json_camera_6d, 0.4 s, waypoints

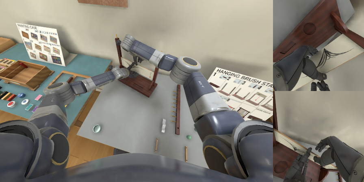R 12 -219 700, 1 54 84, 56 -70 44, 22, tips 15 29 124, 24 66 125, 6 66 125, -9 40 66, -21 39 60. L -16 -198 765, 57 -70 44, 0 -53 -85, 85, tips 15 2 124, 20 -98 125, 4 -97 125, -12 -99 122, -28 -93 108. Base. Head 0 57. Camera 675, 0 -54 -84
{"right": {"position": [0.012, -0.219, 0.700], "rotation": [-0.826, -0.472, 0.307, 0.563, -0.698, 0.442], "gripper": 0.022, "thumb": [0.015, 0.029, 0.124], "index": [0.024, 0.066, 0.125], "middle": [0.006, 0.066, 0.125], "ring": [-0.009, 0.040, 0.066], "little": [-0.021, 0.039, 0.060]}, "left": {"position": [-0.016, -0.198, 0.765], "rotation": [-0.822, -0.485, 0.299, 0.003, -0.529, -0.849], "gripper": 0.085, "thumb": [0.015, 0.002, 0.124], "index": [0.020, -0.098, 0.125], "middle": [0.004, -0.097, 0.125], "ring": [-0.012, -0.099, 0.122], "little": [-0.028, -0.093, 0.108]}, "base": [0.000, 0.000, 0.000], "head": [-0.001, 1.001]}

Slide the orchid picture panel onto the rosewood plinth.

{"right": {"position": [0.013, -0.205, 0.724], "rotation": [-0.826, -0.473, 0.307, 0.564, -0.698, 0.441], "gripper": 0.011, "thumb": [0.015, 0.038, 0.122], "index": [0.023, 0.061, 0.124], "middle": [0.006, 0.061, 0.124], "ring": [-0.010, 0.041, 0.063], "little": [-0.021, 0.039, 0.057]}, "left": {"position": [-0.016, -0.198, 0.765], "rotation": [-0.822, -0.485, 0.299, 0.004, -0.529, -0.849], "gripper": 0.070, "thumb": [0.016, -0.011, 0.125], "index": [0.021, -0.089, 0.126], "middle": [0.003, -0.094, 0.125], "ring": [-0.013, -0.096, 0.123], "little": [-0.028, -0.094, 0.108]}, "base": [0.000, 0.000, 0.000], "head": [0.000, 0.998]}
